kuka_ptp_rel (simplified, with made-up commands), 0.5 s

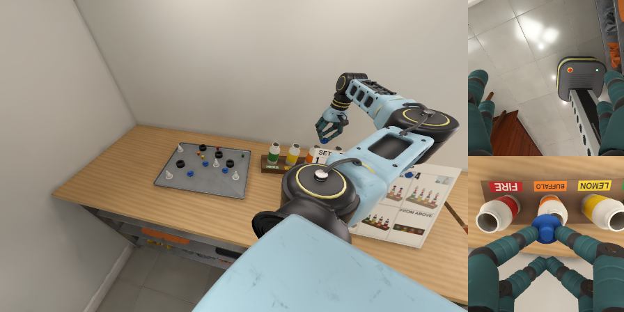R joints 80 121 -85 64 97 -89 -87, 98 -755 207, 1 1 -100, 87 50 1, 15, tips 19 -15 131, 19 16 131, -19 6 130, -19 -6 130. L joints 105 70 -94 103 -83 98 -57, 454 341 265, 0 0 -100, 0 -100 0, 112, tips 19 66 131, 19 -66 131, -19 -66 131, -19 66 131. Torso joints 781. Base. Head -54 44. Camera 99 -68 624, 42 -58 -70, -81 -58 0

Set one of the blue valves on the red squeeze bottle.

R: PTP_REL {A1 4.26, A2 -7.80, A3 -7.31, A4 -23.78, A5 1.55, A6 1.78, A7 -17.62}
R: GRIP(0.2)
L: PTP_REL {A1 0.00, A2 0.06, A3 0.00, A4 0.01, A5 0.00, A6 -0.01, A7 -0.05}
